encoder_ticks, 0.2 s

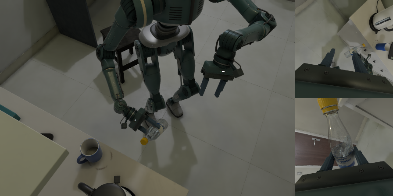R joints -18 28 7 90 -67 38 -35, 435 -314 782, 81 51 -28, 8 -57 -82, 56. L joints 82 2 -67 81 -112 86 -126, 506 -120 1078, 26 -35 -90, -37 -90 24, 55. Torso joints 424. Camera 840 -540 1787, -49 23 -84, 44 90 -1
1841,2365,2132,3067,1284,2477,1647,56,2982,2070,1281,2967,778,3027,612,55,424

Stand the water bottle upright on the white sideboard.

1860,2366,2147,3077,1278,2494,1575,51,2982,2071,1281,2968,778,3027,612,55,424
